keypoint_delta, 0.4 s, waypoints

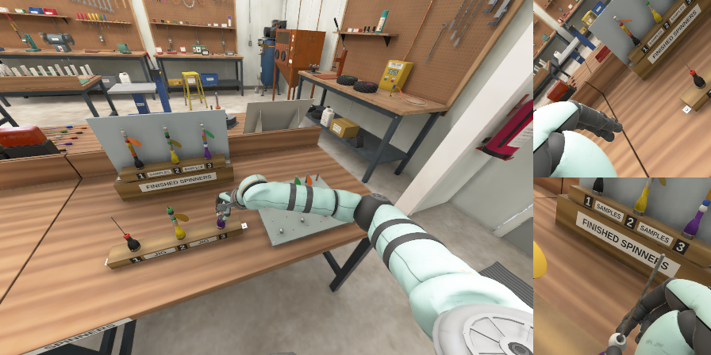R -133 471 370, -38 90 -21, -47 0 88, 5, tips 15 24 91, 15 47 92, 6 36 56. L -458 233 -2, 0 100 0, 34 0 -94, 81, tips 13 10 103, 18 -89 104, 3 -90 105. Base. Head -20 32. Camera 550, 3 63 77, 100 -5 0

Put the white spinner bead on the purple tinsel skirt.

R500499500502499496498499504t500499499i500501500m500500500 L500500500 B500500500
